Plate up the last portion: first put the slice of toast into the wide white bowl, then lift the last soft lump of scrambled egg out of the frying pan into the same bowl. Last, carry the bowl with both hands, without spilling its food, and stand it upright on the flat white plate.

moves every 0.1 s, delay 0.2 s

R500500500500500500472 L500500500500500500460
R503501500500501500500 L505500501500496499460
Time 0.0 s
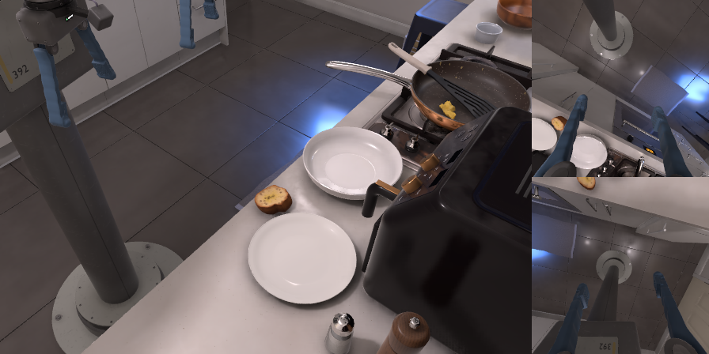C546 R420614403500600500472500404124e384565329 L460622477500600500528500596124e473586554

R509504501499502500500 L513501501500489498460
R520508502498505499500 L526502502499478497500
R530511503497509499500 L538503503497466495500
R541515503496513498500 L549504504495455493500
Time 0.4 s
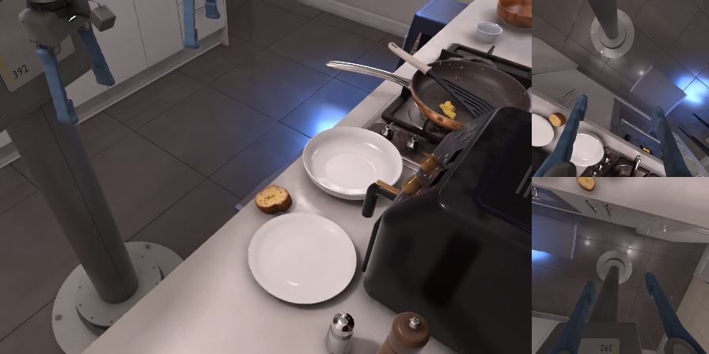C546 R421615403500600500470500405096e384566330 L462622477501600500522500598124e473586554

R550518504495515497500 L556504505494448492500
R556521504494517496500 L560504505493444492500
R560522505493518496500 L562504505491442492460
R561522505493518495500 L562504505489442492463e500517503
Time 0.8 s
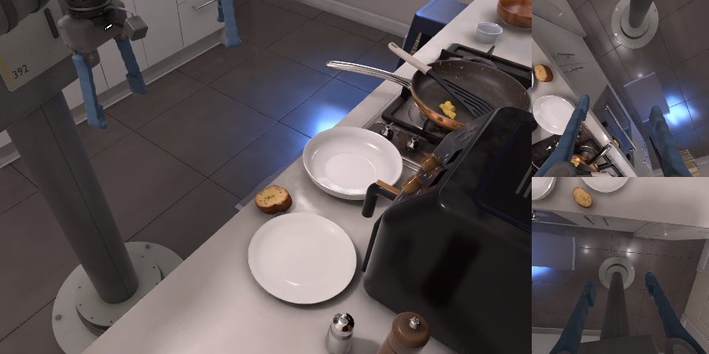C546 R435620405501600495457496410096e392566335 L478623478508600497471505596106e471588557

R561522505493518495500 L562504505488442492500e500517502
R561522505494518494500 L562504505486442493500e500513502
R561523504494519493500 L563504505485443493500
R561523504494518493500 L563503505483443493500
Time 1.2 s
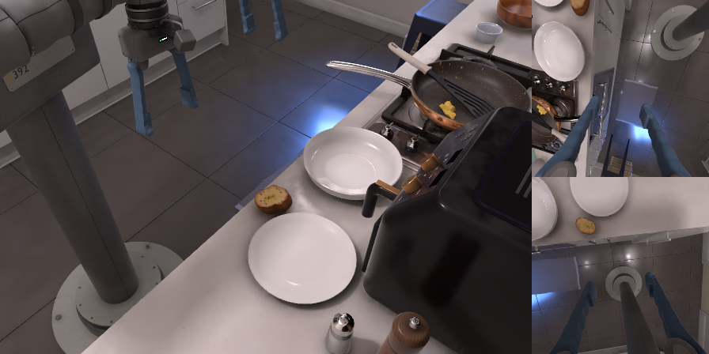C546 R455627406503599487439491422096e403566346 L499625480519598495419518555068e471593558

R560524504494518492500e530517537 L563504505481444493500
R559527502494518492500 L562505504480444494500
R558530501495518492500 L562507504478444494500e503516494
R554535498495518492500 L562509504477445495500e504515493
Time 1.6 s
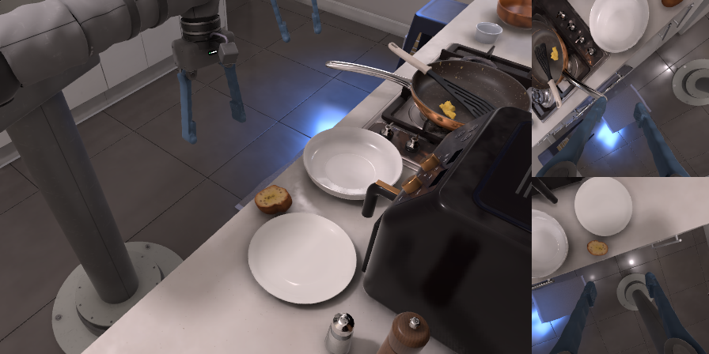C546 R475635408506598479423491437096e414570358 L520626482529595492405529490055e472597558

R549540495495517491500 L561512503475446495500e503514493
R538543491495516491500 L557517501475449496500e503517493
R527542489495514492500 L550522499475452496500e502517494
R516535489497511493500 L539523498478461497500
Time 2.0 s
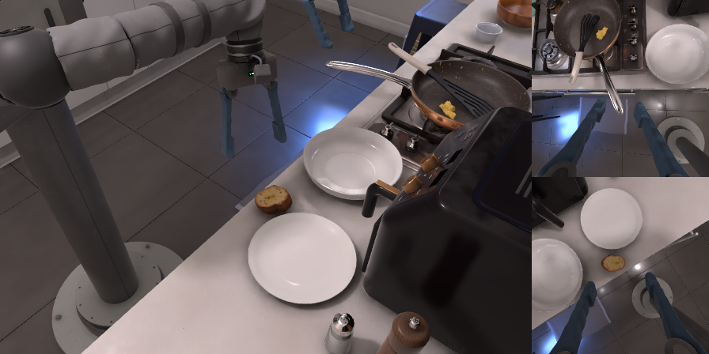C546 R493647407508596472411494455096e423578371 L540630483539591490433521429055e473602555

R508527491498507495500 L527522497483471497500
R504517494 L515516497489482498500
R501509497499502498500
L502503499498496499500
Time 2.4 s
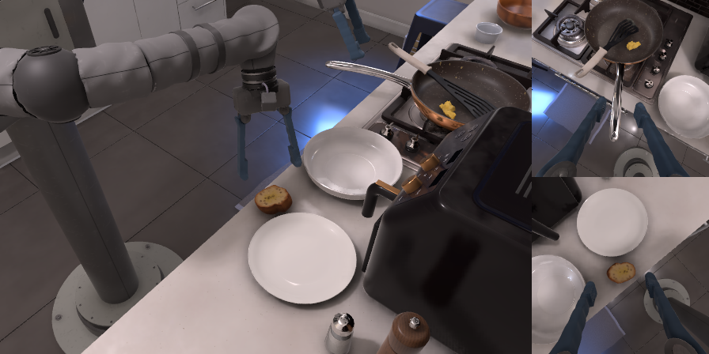C546 R498659404511594467406499467096e426587374 L553637483547588488470503405055e474608553

hold
hold
hold
R500504498500502500500 L503505499
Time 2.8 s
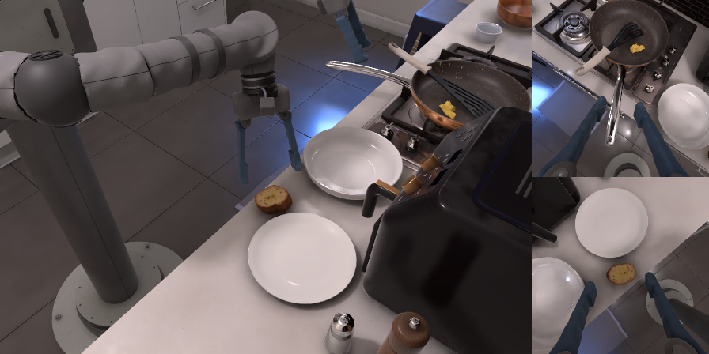C546 R499660403512593466405500468096e426589374 L554638483548587488476500403055e474610553

R500510496500505500500 L507511498
R501518494500510500500 L512521496
R502524492500513500500 L516528495
R502527491500513500500 L517529496
R502528490500510500500 L515528496
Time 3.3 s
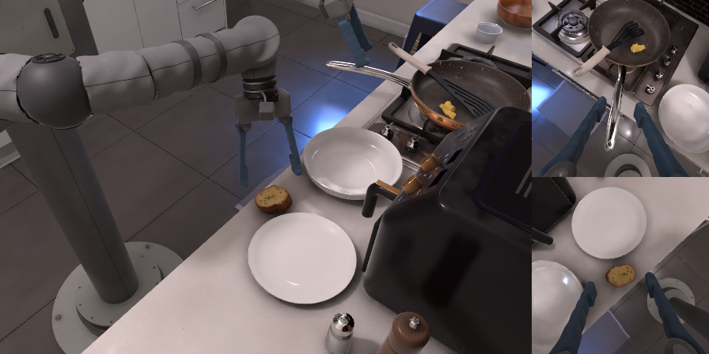C546 R499663402510593466404500472096e426590375 L556641482548587488476500403055e474611552

R502525491 L512522497
R502521493 L509517498
R502513496 L506510499
hold
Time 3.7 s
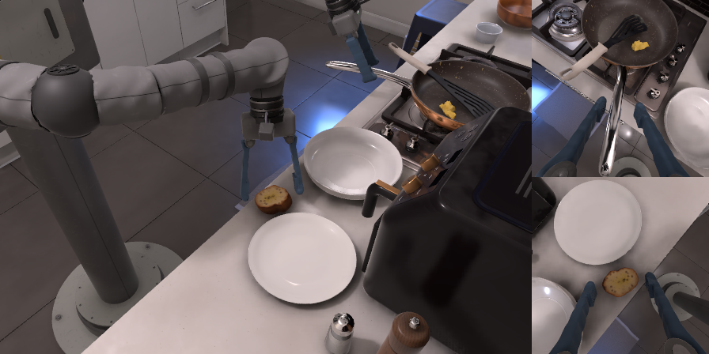C546 R499672399505593465401500485096e427596377 L561651481548587488476500403055e475615548

R500502499500500500500
R500500500500500500473 L500500500500500500460
L500500500500500500460
R500500500 L500500500500500500460
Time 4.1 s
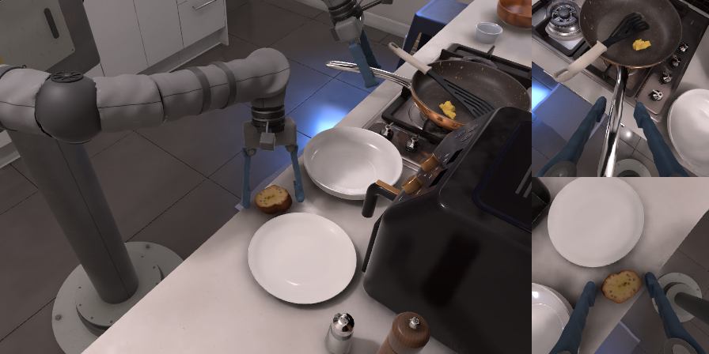C546 R500675398505593465401500485096e427598377 L562653481548587488476500403055e475617548

L500500500500500500460
L500500499500500500471
hold
hold
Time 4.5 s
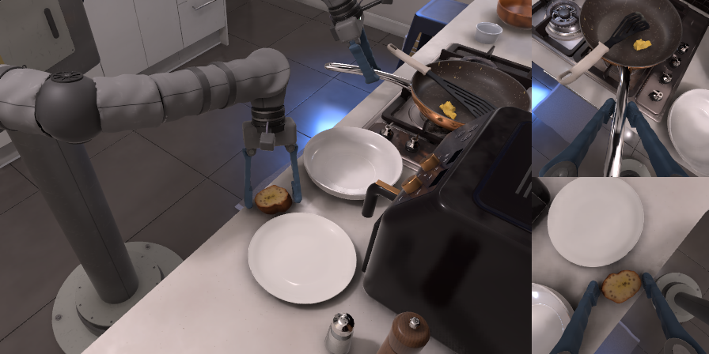C546 R500675398505593465401500485074e427598377 L562653481548587488476500403023e475617548

hold
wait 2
R500491500 L496500501
R501480500500499500500 L492500502
R505464503501491499500e497480493 L487499503
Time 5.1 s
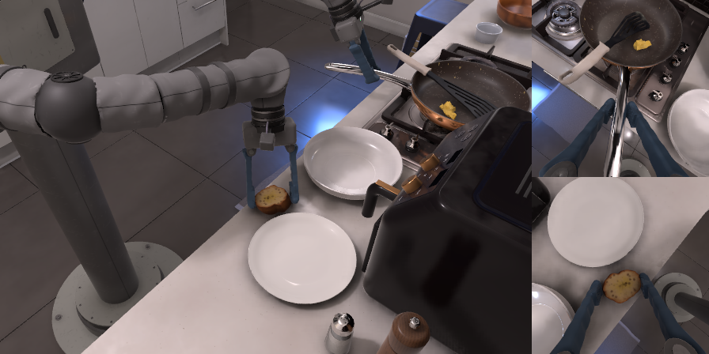C546 R500675398505593465401500485072e427598377 L562653481548587488476500403022e475617547

R511454508503481499500e496476491 L483499504500501500500
R524457517503471498500 L483499504
R537467526503466497500 L483499505
R548482534501463496500 L486499504
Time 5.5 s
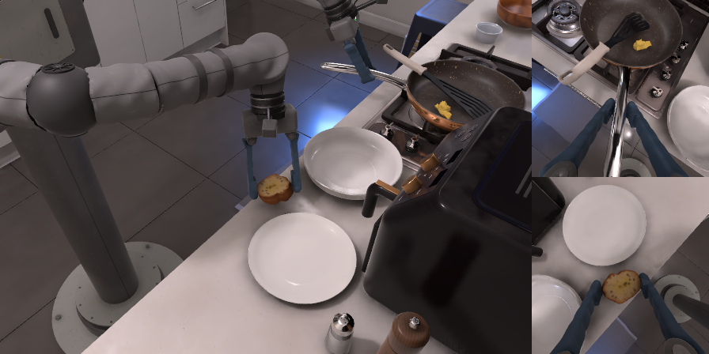C546 R501666399509594466403501477072e427593375 L559653481548587488476500403022e474617550

R553491537500462494500 L489499504
R555497538498462493500 L492499502
R555502538497462491500
R552511537495463490500
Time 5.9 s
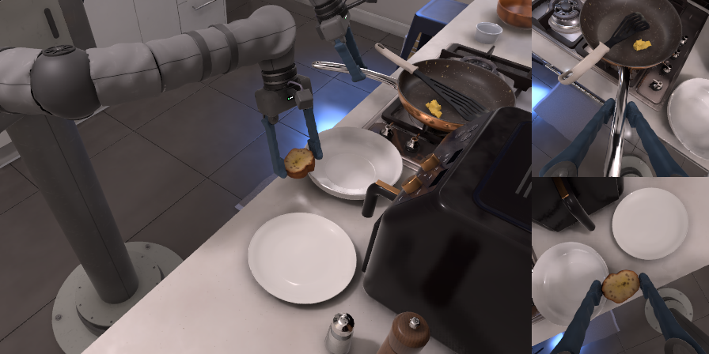C546 R515657409524594475420504440072e428591382 L554653483549587488475500403022e472617554

R546522533495466490500
R534531524496476492500
R521535514498487495500
R510531507
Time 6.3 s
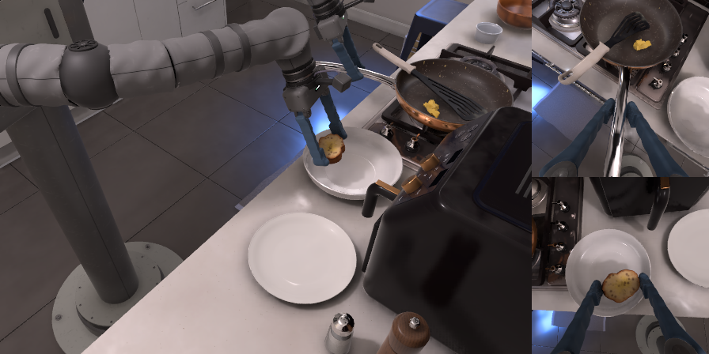C546 R532660421540590485453507412072e431597394 L553653483548587488475500403022e472617555

R503525502499498499516 L500499500500500500524
R500515501
hold
hold
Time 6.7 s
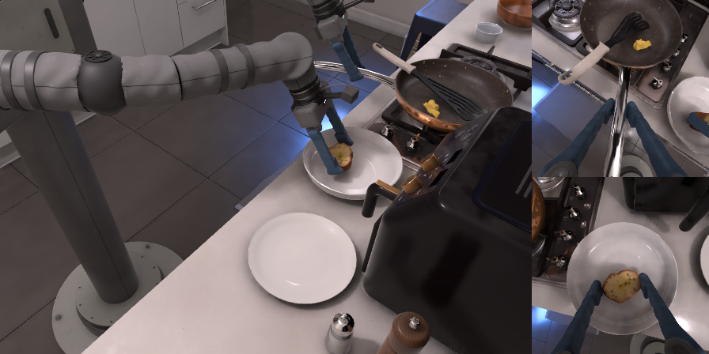C546 R538670425546588489464507407072e431604401 L553653483548587488475500403022e472617555

hold
R500501500
hold
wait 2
R496492501 L500492500
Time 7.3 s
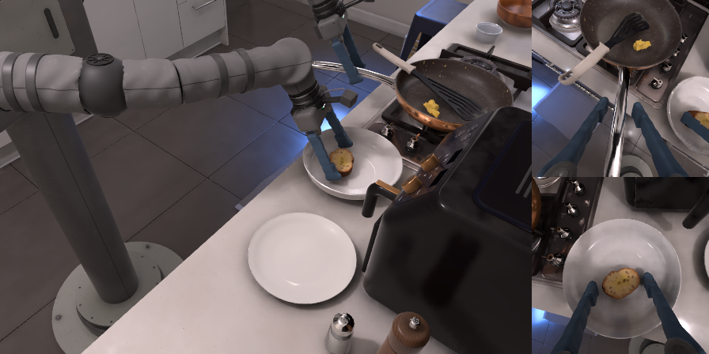C546 R537672425546588488464506407088e431605401 L553653483548587488475500403046e472616555

R491483502501501500500 L500483500
R484471502504503500500e498482467 L503468498499502499500
R479464500508506500460e496479459 L509459495499506499500
R476464491513509501460e492482449 L523459489498511498500
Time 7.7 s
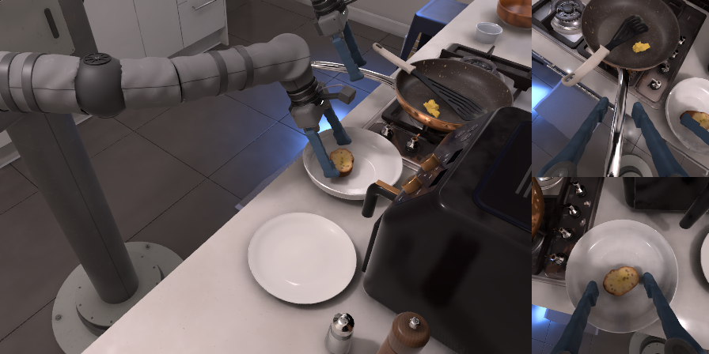C546 R536669425546588488463507407088e431604398 L553650483548587488475500403046e472616555

R474469480516511502460 L537466482498515497500
R476482468518513503460 L549480477497517495500
R480494460519513503471 L556491474497518494500
R483503458519513504500 L557503474496518493500
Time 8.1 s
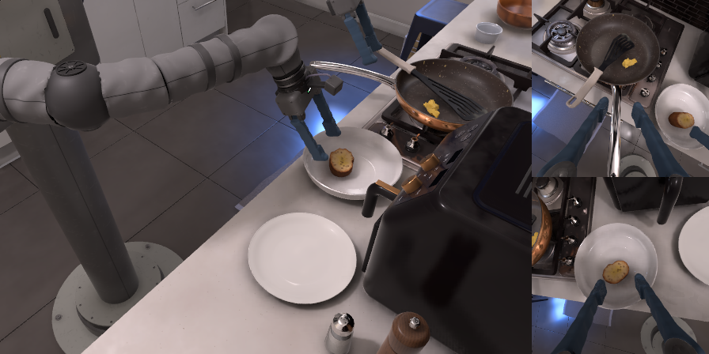C546 R528658422545589496454519413048e429598382 L561637479548585480463499407046e475611550

R487506459518512504500 L556512473496517492500
R489506466514510503500 L547523475497515492500
R492505475510507503500 L538530479498512493500
R495503485 L525531484499508495500
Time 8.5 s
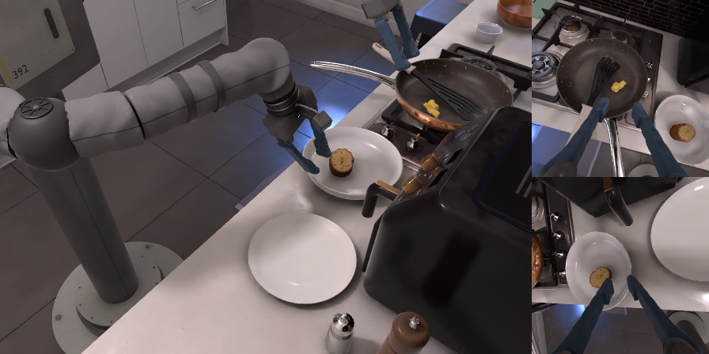C546 R523658410542591507442532425027e423600364 L578637471548582468446498416046e481610536

R498502494503502501500 L516527490
L508517495499501498500
L503509498
hold
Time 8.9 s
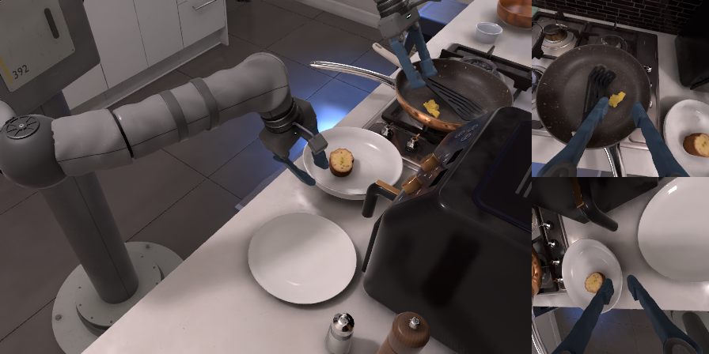C546 R521659403540591513437538432027e420603358 L588647465548578461437500422046e483613526

hold
hold
L505506497500500500495
L510512493
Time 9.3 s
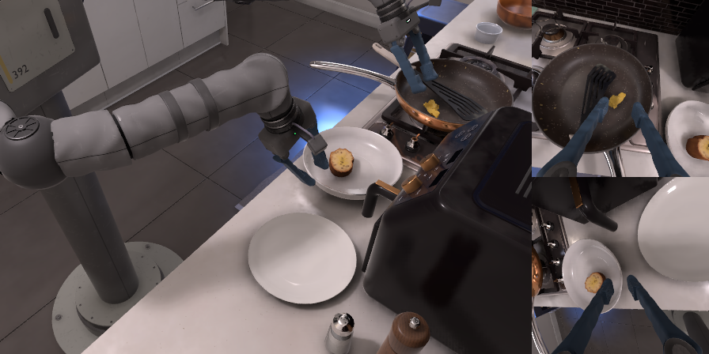C546 R521659403540591513437538432027e420603358 L589649465549578460437500422046e483614525

L516520488
L519526486
L515526489
L510523493
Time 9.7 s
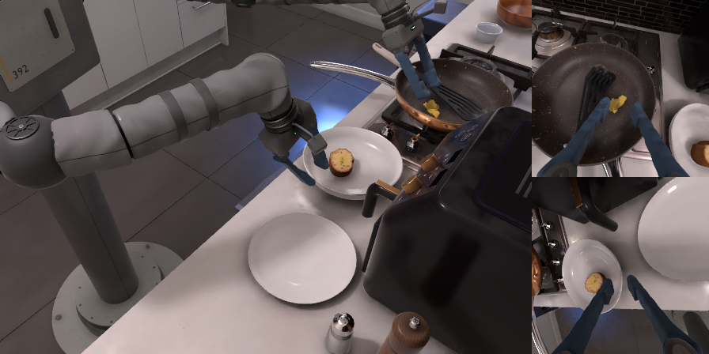C546 R521659403540591513437538432027e420603358 L592652463549578460437500422041e483614520

L505518497
L502514498
L501509499
L501505500
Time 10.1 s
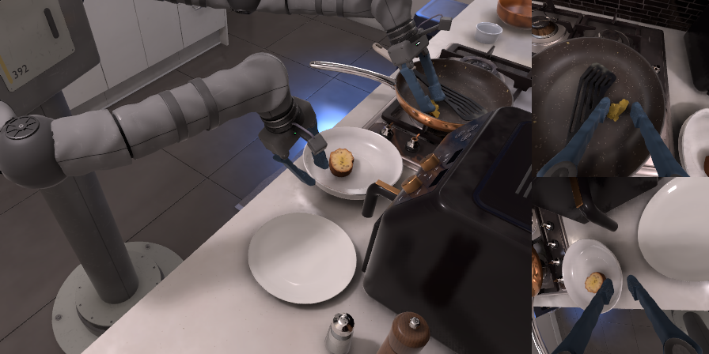C546 R521659403540591513437538432027e420603358 L596660460549578460437500422041e484614510

hold
L500501500500500500472
hold
hold
L500500500
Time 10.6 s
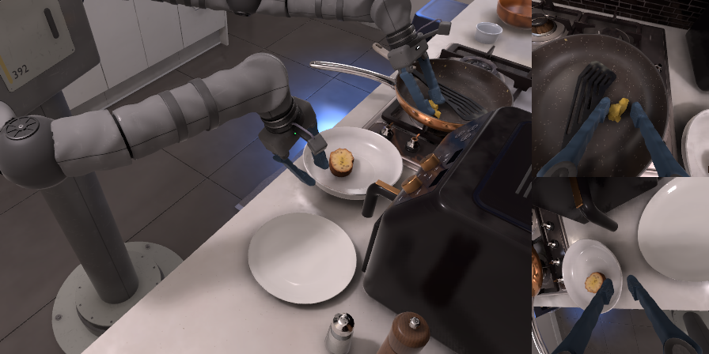C546 R521659403540591513437538432027e420603358 L596662460549578460437500422041e484614509

hold
hold
hold
hold
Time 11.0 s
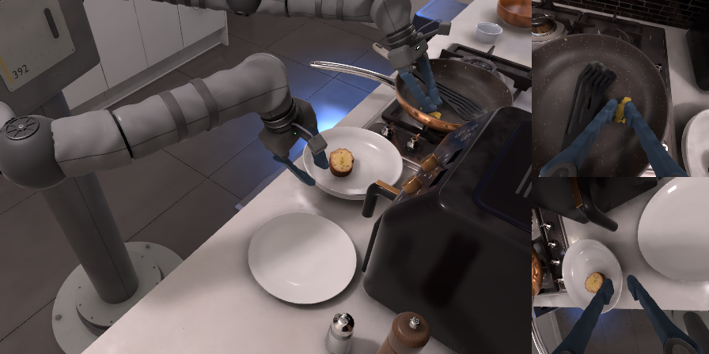C546 R521659403540591513437538432027e420603358 L596662460549578460437500422014e484614509

hold
L500500500500500500497
L500500500500500500496
L500500500500500500490
hold
hold
L500500500500500500510
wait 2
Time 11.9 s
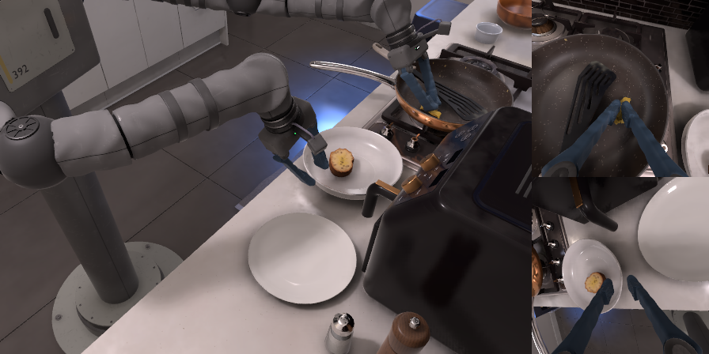C546 R521659403540591513437538432027e420603358 L596662460549578460437500422001e484614509

L499495501
L498488502
L496478503
L496471503
L496471503
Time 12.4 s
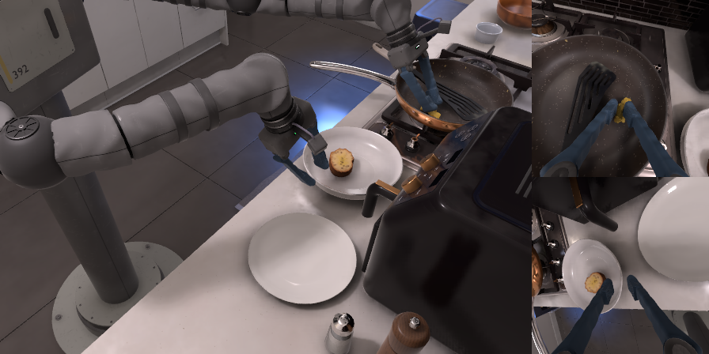C546 R521659403540591513437538432027e420603358 L596661460549578460437500422013e484614510

L497480502
hold
hold
hold
